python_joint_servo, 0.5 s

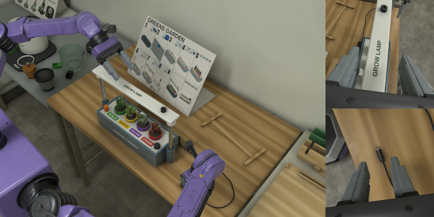R joints 119 80 60 100 90 89 -94, 488 -364 104, 10 41 -91, 99 -13 4, 35. L joints 120 39 79 90 129 66 -62, 529 7 336, 6 -79 -60, -100 -7 -1, 64. Torso joints 647. Base. Camera -16 -757 1133, 47 49 -73, 72 -70 0
right.servo_j([2.080, 1.403, 1.040, 1.751, 1.565, 1.559, -1.641])
right.gripper.move(0.035)
left.servo_j([2.094, 0.683, 1.384, 1.562, 2.243, 1.160, -1.090])
left.gripper.move(0.064)
torso.move(0.647)
base.move(0.000, 0.000, 0.000)

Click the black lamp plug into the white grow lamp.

right.servo_j([2.009, 1.256, 0.991, 1.664, 1.577, 1.561, -1.813])
